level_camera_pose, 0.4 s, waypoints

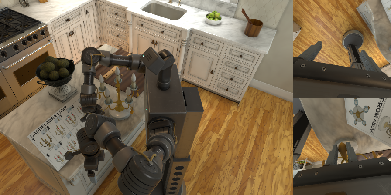R -262 1169 930, 19 91 36, -87 -1 50, 25. L -183 900 440, 0 100 0, -4 0 100, 110. Base. Camera 1341, 3 73 69, 100 -4 0
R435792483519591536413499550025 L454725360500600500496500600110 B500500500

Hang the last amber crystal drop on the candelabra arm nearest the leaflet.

R436793484520591537413498550019
